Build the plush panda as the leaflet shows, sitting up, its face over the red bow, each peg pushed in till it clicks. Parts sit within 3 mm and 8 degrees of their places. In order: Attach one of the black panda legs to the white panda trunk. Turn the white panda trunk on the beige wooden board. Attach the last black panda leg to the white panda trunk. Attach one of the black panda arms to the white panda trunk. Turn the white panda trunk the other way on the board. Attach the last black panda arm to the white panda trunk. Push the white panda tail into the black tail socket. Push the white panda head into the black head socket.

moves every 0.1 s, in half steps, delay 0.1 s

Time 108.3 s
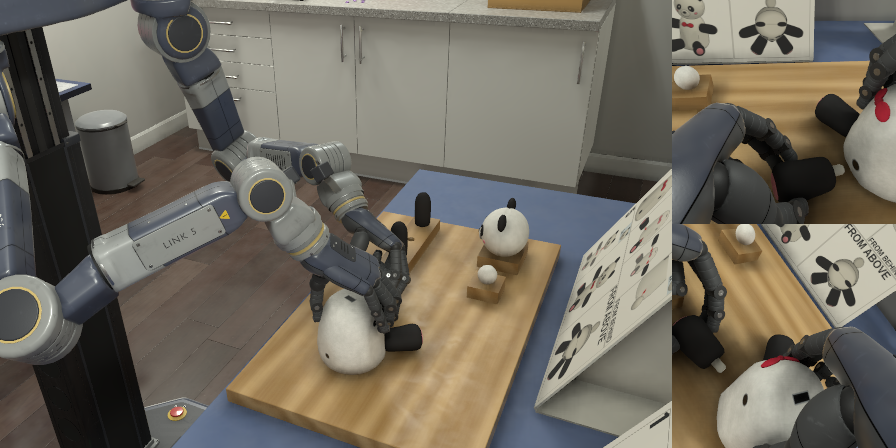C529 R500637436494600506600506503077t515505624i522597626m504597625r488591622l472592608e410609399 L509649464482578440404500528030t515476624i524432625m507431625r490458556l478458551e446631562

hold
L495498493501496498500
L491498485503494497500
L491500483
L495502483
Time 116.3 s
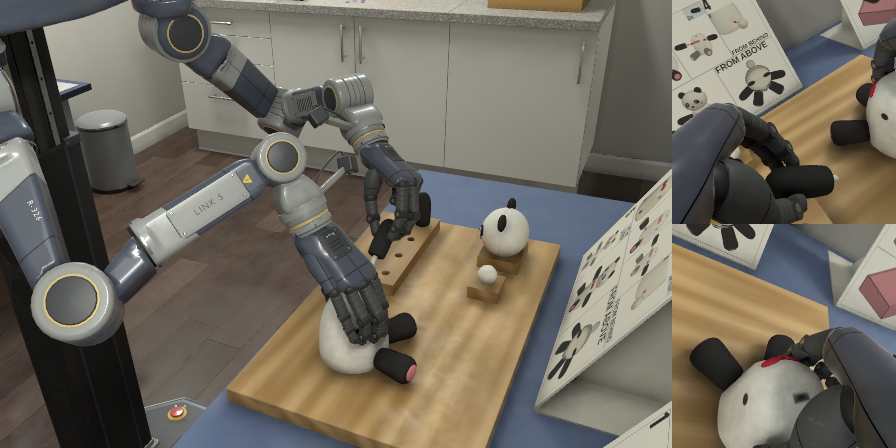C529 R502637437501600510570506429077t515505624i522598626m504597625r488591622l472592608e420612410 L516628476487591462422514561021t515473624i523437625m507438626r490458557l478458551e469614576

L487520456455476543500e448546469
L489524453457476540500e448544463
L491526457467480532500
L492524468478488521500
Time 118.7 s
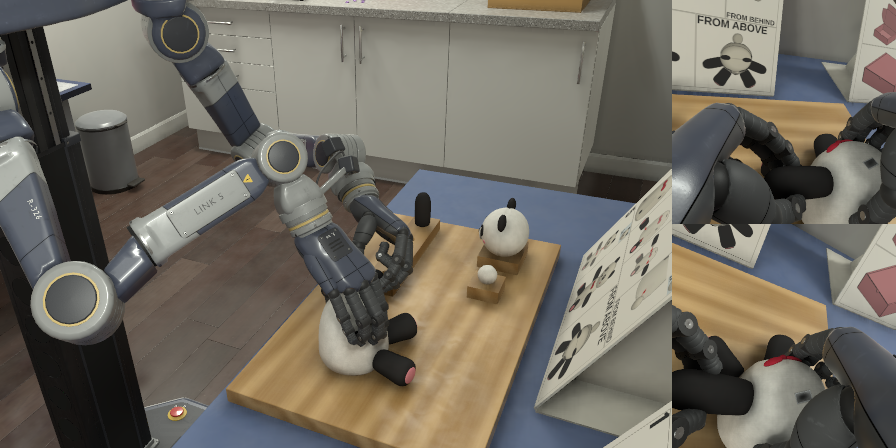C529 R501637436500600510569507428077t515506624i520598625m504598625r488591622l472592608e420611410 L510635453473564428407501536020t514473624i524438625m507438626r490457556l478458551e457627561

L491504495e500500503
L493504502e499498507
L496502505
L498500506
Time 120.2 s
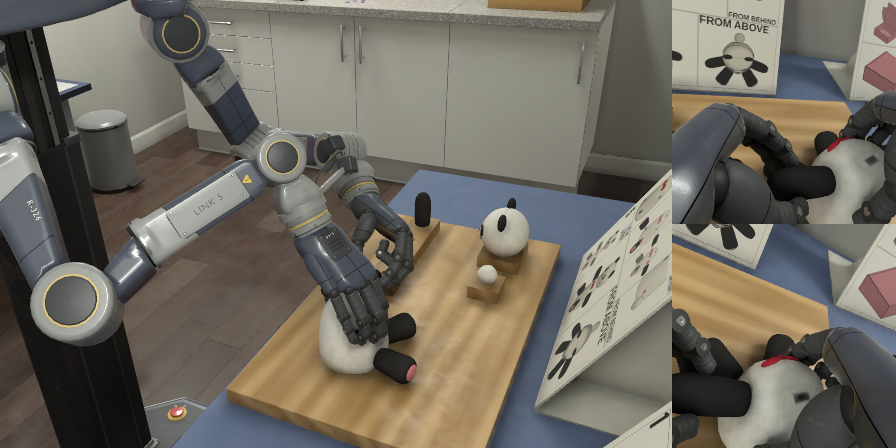C529 R501637436500600510570507429077t515505624i522598625m505598625r488591622l472592608e420611410 L510635455472564429407501537027t515477625i523435625m507435626r490457556l478458551e456627563

L521462557521506483500t500507500m499487499r500501503l500501503
R496508499500496500500 L524460576532510477500t500504500i500493500m499492500r500502506l501502506e542460547
R496500499500484500500 L525468584537514473500m499499500r500500504l500500503e546452552
R496492499500468500500 L523478583540516473500r500500504l500500503e540452550
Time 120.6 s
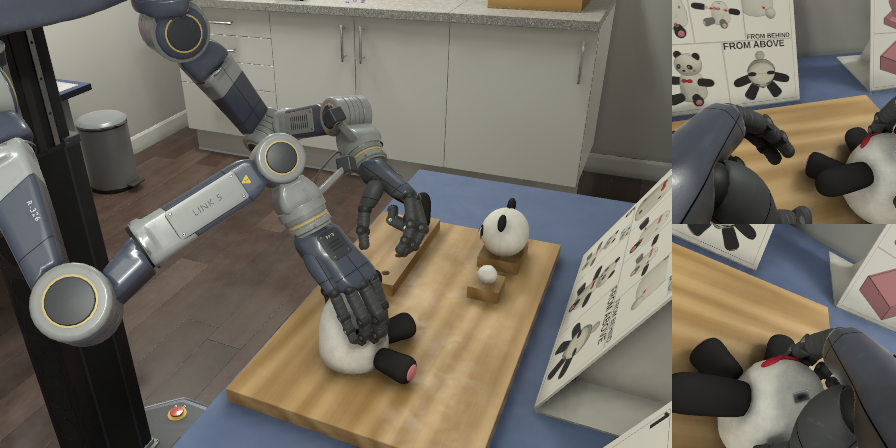C529 R501637437500600510573507432077t515505624i522598625m505598625r488591622l472592608e420612409 L516627472480582446410507544046t515484624i523424625m506422625r490459562l478460556e464619572

R494492498500450500500e474494469 L522484582541516471500m500501500r500500502l500500502e532450546
R494494498500436500500e466492465 L521484579545516469500r500500502
R494496498501430498500 L518488576546516468500
R495496496501430498500t503529497m500486500 L516492572548516466500r500501501l501500501
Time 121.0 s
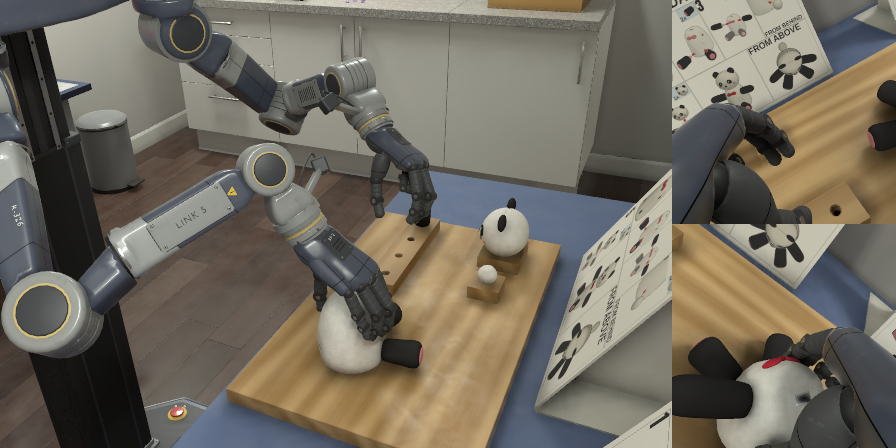C529 R500637436495600509595507470077t514505624i522598625m505598625r488591622l472592608e413611403 L522624491497597478419510557046t515484625i523424625m506423625r490459564l478460558e470609582

R497498497500430497500 L515498568548516466500r500501501
R498498496500430497500e488480473 L516502564549518465500r500501501
R498498496500430500500 L514504560552518464500l500501501e510460529
R498496496500430500500 L511508557550516466500e506462528
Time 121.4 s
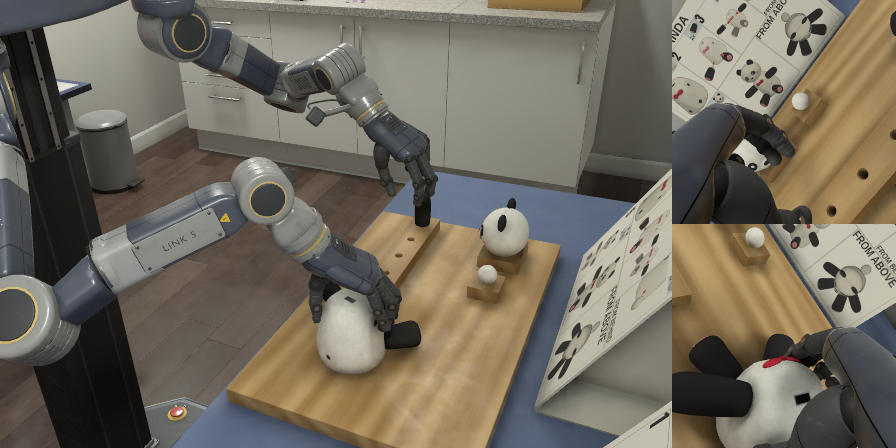C529 R500637435492600505598507516077t515505624i521598625m504597625r488591622l472592608e410608398 L526625505519598509428508569046t515484625i524424625m506423625r490460566l479460559e471602587

R497496497501430498500 L512518553543514468500e496474525
R498496499501430498500 L514528547536512475500
R498496499501430498500 L515536532521508486500
R500498497500430500500 L517542521
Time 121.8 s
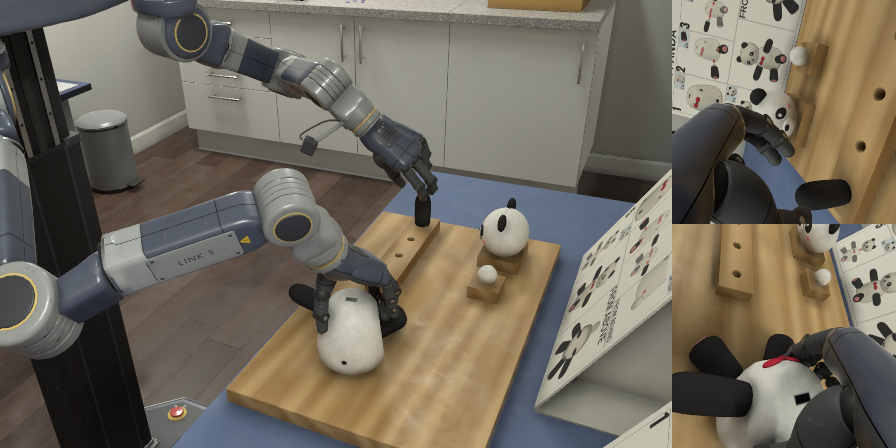C529 R500636435491600501572506569077t515505624i521598625m504597625r488591622l472592608e415601396 L531630517542584534437500578046t515484625i524424625m506423625r490460566l479461560e470597594

R500498497500430500500 L514538514
R498498499500430500500 L513532513
R498498499500432500500 L510524510
R500498500500434500500 L507518508
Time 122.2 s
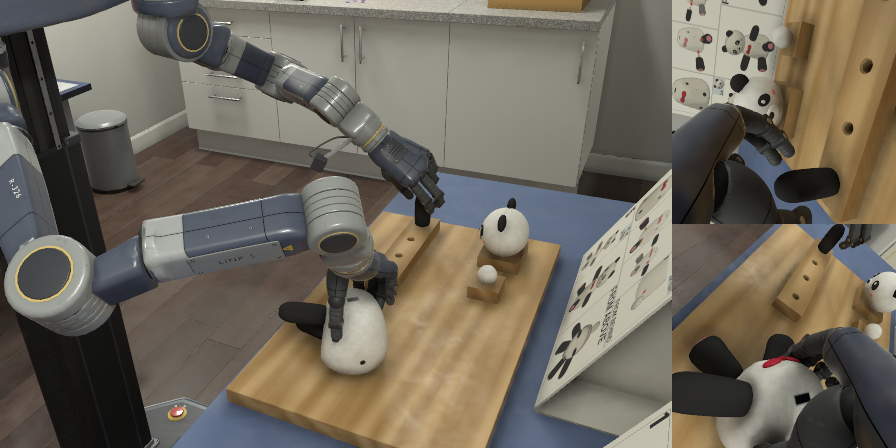C529 R501637434491600496528507596077t515505624i521598625m504597625r488591622l472592608e426595399 L535638520542584535437499578046t515484625i524424625m506423625r490460566l479461560e466599595

R500496500501444498500 L502510504
R498498499501460498500
R497506497500480500500e520484511
R496514499
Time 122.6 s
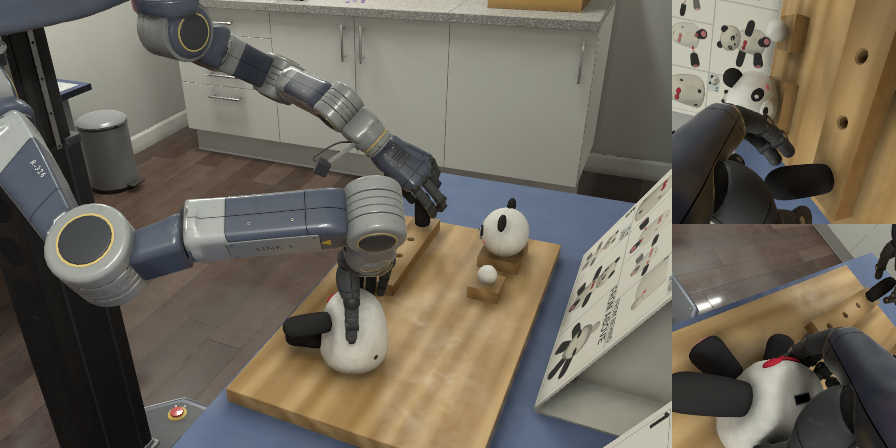C529 R501637434493600494497506600077t516505624i521598625m504597625r488591622l472592608e434590403 L535639521542584534437500578046t515484625i524424625m506423625r490460566l479461560e466600595

R498512499
hold
hold
Rt498530497m501487500
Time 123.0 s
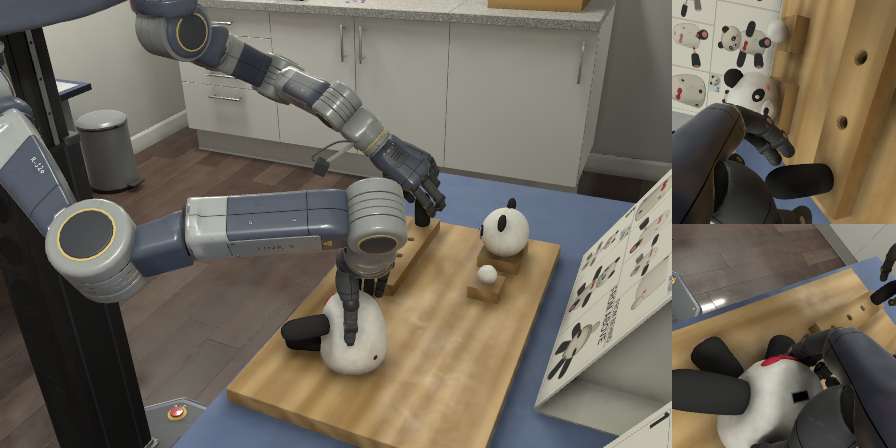C529 R501637434493600494497506600077t517505624i521598625m504597625r488591622l472592608e434590403 L535639521542584534437500578046t515484625i524424625m506423625r490460566l479461560e466600595

hold
Rt498515500i499492501m501494500 Lt500495500i500505500m500505500
R498506496t501500500i499500500m500499500
R498502496t500499500i500502500m500501500r500502500l500501499 Lt500495500i500505500m500505500
R500500497t500498500i500503500m500503500r500503500l500503499 Lt500495500i500505500m500505500
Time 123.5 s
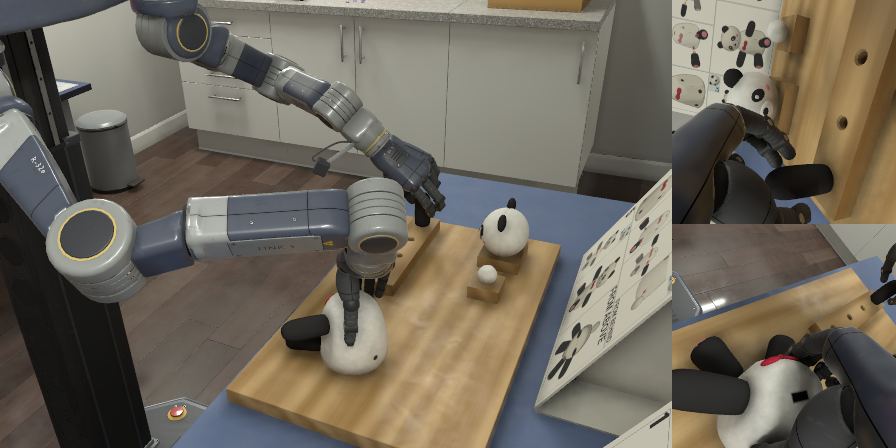C529 R501637434493600494497506600080t518504624i521599625m504598625r488591622l472592608e434590403 L535639521542584534437500578037t515480625i523428625m506427625r490460566l479461560e466600595

R498484499t499497500i500500501m500504501r500505500l500504498 Lt500496500i500505500m500505500
R496460499t499490499i500506499m500507500r500508500l500507497 Lt500495500i500505500m500505500
R496444499498514499500t498484498i500505499r500509500l500510495 Lt500495500i500505500m500505500
R496442502498538499500t498488499r500507500 Lt500495500i500505500m500505500
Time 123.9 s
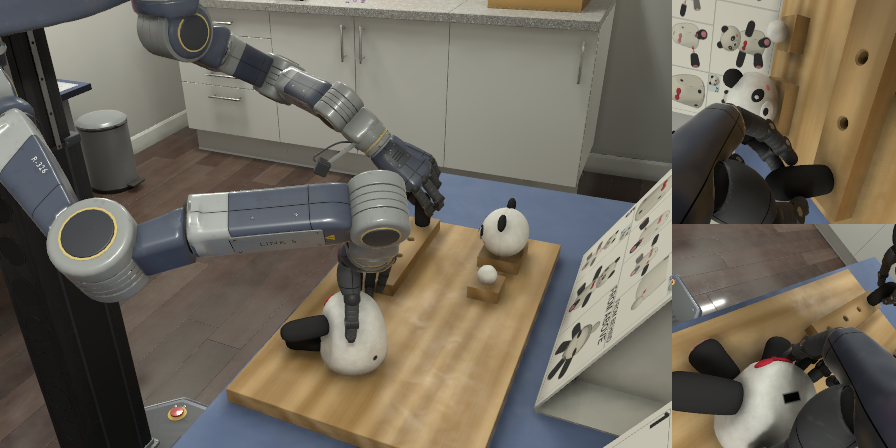C529 R501633434493600494497506600089t518499624i522603625m504603626r488597622l473594607e434588403 L535639521542584534437500578027t515475625i524433625m506433625r490460566l479461560e466600595

R496454502500562497500r500506500l499506497e456510462 Lt499500500i500500499m500506500
R496474502499578494500r500504500l499504498 Lt500493498i500503499m500503499
R493488502499586494500 Lt501482495i499508498m500506497r500499498l500499498
R495492503501590496500 Lt502477493i499510498m499508496r500500497l501500497
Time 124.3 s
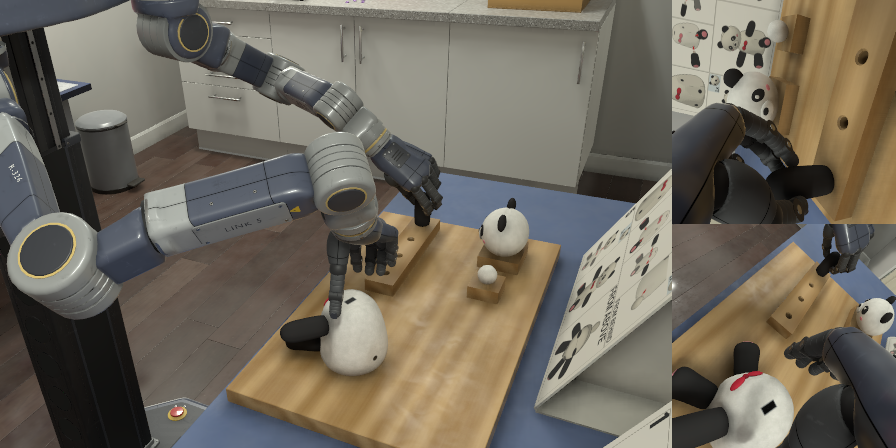C529 R501624434493600495538507592096t516487623i522606624m504606625r487606622l472603603e425591395 L535639521542584534437500578024t515475625i524436625m506437626r490460566l479461560e466600595

R496494505500590497500 Li498510497m499509496r500500497l501500497
R496496505498588496500e468520492 Li498511497m499510496r500500497l501499497
R495500506499588494500 Lr500500497l501500497
R495504506499588494500 Lt502479494r500500497l500500498
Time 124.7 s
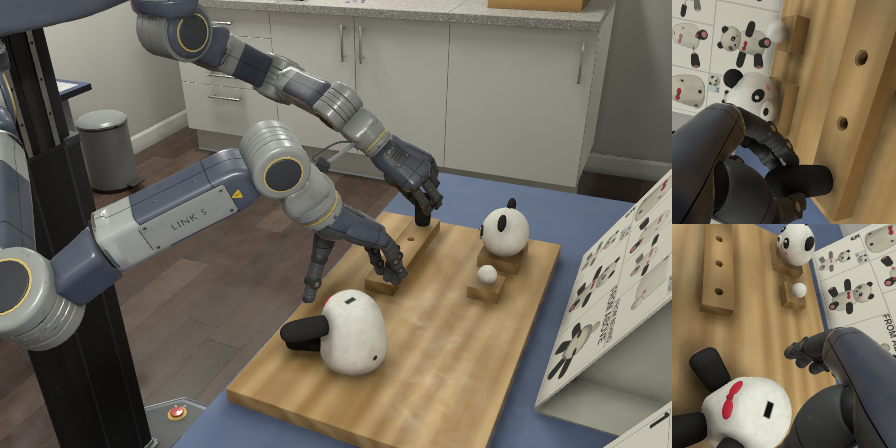C529 R500623435495600499591505540096t516487623i522606624m504606625r488607622l472605602e414598392 L535639521542584534437500578021t515472624i524436625m505437626r490460562l479460556e466600595

R496508505498590496500 Lt502478493r500500497l500500498
R496510505498590496500e527512527
R496520505498574496500e526512528 Li498512496m500511495r499499498l500499498
R496536502500550497500e514518527 Lt502477492
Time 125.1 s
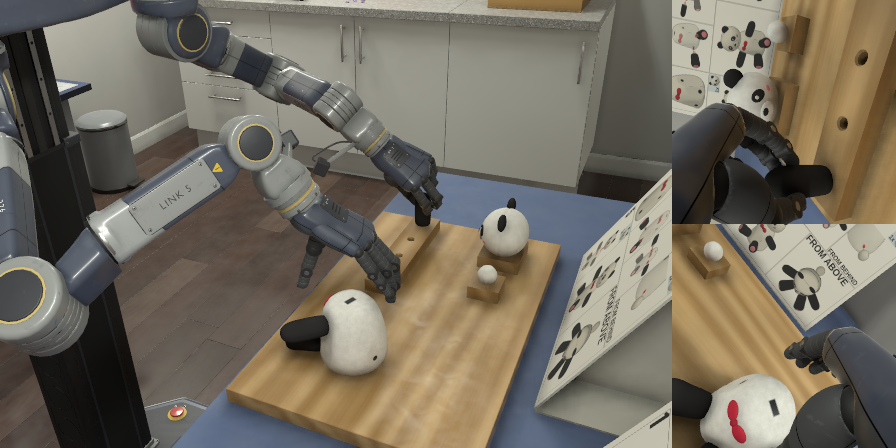C529 R500625436499600500597501475096t516487623i522606624m504606625r488607622l472605602e417602398 L535639521542584534437500578021t515472624i524436626m505437626r491460559l479460553e466600595

R497546500500528500500 Li498513496r500499498l500499498
R497542497499512502500 Lt503476492r500499499
R497536500 Lt503475492r500499499l500499499
R497530500 Lt503475491i498514495r500498499
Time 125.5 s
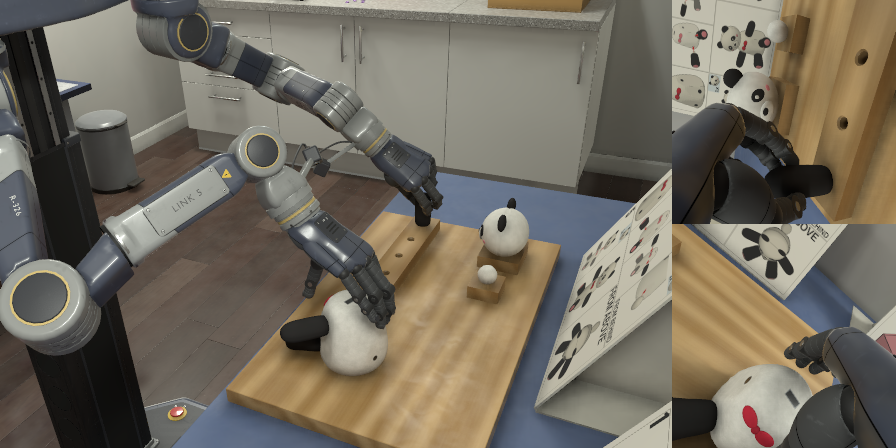C529 R500634436499600500591501458096t516487623i522606624m504606625r488607622l472605602e416607401 L535639521542584534437500578020t515472624i524436625m506437625r490459557l478459551e466600595

R497518500 Lt503474491m500512495
R498508499
Lt503473490
Li498514495m500513494
